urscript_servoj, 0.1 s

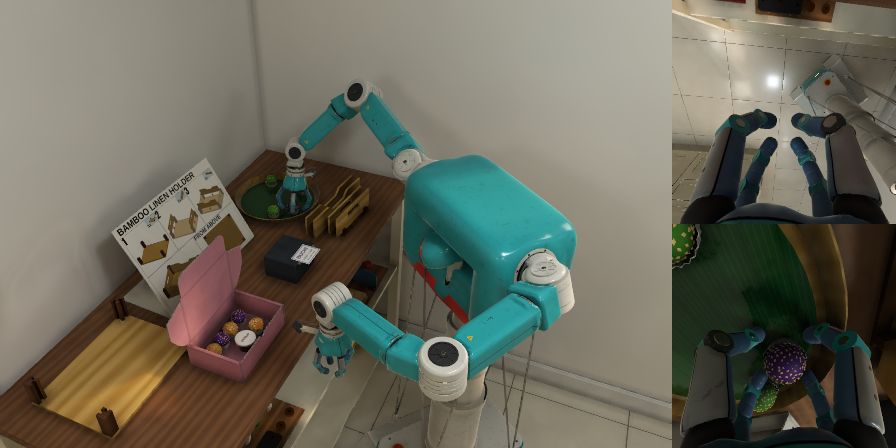R joints 50 112 -98 90 -49 40 83, 258 -678 24, 15 8 -99, 44 89 14, 56, tips 0 -35 123, 35 0 123, 0 35 123, -35 0 123. L joints 81 33 -72 91 -95 89 -16, 458 75 98, 0 0 -100, 0 -100 0, 26, tips 0 20 123, 19 0 123, 0 -19 123, -19 0 123. Torso joints 453. Base. Camera 861 974 1261, -34 -73 -60, -90 43 -2
servoj([0.8751, 1.9614, -1.7176, 1.5755, -0.8495, 0.7007, 1.4418]) # right
rq_move(142) # right
set_thumb([0.000, -0.035, 0.123]) # right
set_index([0.035, 0.000, 0.123]) # right
set_middle([0.000, 0.035, 0.123]) # right
set_ring([-0.035, 0.000, 0.123]) # right
servoj([1.4162, 0.5713, -1.2543, 1.5936, -1.6532, 1.5524, -0.2800]) # left
rq_move(203) # left
set_thumb([0.000, 0.020, 0.123]) # left
set_index([0.019, 0.000, 0.123]) # left
set_middle([0.000, -0.019, 0.123]) # left
set_ring([-0.019, 0.000, 0.123]) # left
set_torso([0.453])
set_base([0.000, 0.000, 0.0000])

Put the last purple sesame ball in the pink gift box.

servoj([0.8756, 1.9624, -1.7169, 1.5764, -0.8504, 0.7009, 1.4429]) # right
rq_move(166) # right
set_thumb([0.000, -0.026, 0.123]) # right
set_index([0.027, 0.000, 0.123]) # right
set_middle([0.000, 0.027, 0.123]) # right
set_ring([-0.027, 0.000, 0.123]) # right
rq_move(202) # left
set_thumb([0.000, 0.020, 0.124]) # left
set_index([0.020, 0.000, 0.123]) # left
set_middle([0.000, -0.020, 0.123]) # left
set_ring([-0.020, 0.000, 0.123]) # left
set_base([0.000, 0.000, 0.0002])
